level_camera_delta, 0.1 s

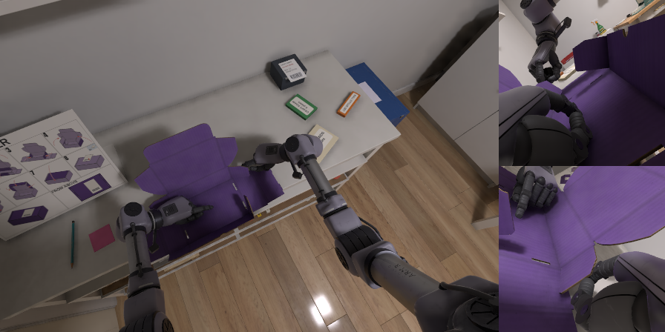R 36 819 370, -21 98 3, -97 -21 13, 0, tips 33 78 95, 26 110 122, 5 40 64, -11 37 59, -27 36 55. L -191 856 206, 33 93 19, -81 38 -46, 0, tips 33 -78 95, 26 -110 121, 5 -40 64, -11 -37 58, -27 -36 54. Base. Camera 1662, 0 91 42, 100 0 0

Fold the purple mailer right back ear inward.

R499487474500500500500t499500500i500500500m500500500r500500500l500500500 L499509494498500504500t500500500i498520505m500500500r500500500l500500500 B500500500
